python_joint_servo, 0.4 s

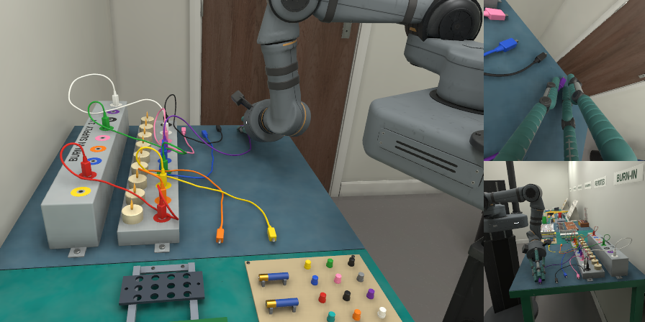R joints 27 -83 77 117 -135 83 -100, 605 68 21, 87 -28 -41, 39 -13 91, 21. Torso joints 767. Base. Camera -219 686 415, 72 -54 -44, -57 -82 6
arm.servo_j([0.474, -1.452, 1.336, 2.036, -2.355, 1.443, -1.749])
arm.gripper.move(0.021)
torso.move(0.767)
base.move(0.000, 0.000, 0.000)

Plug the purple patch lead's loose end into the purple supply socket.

arm.servo_j([0.473, -1.452, 1.339, 2.032, -2.357, 1.438, -1.746])
arm.gripper.move(0.000)
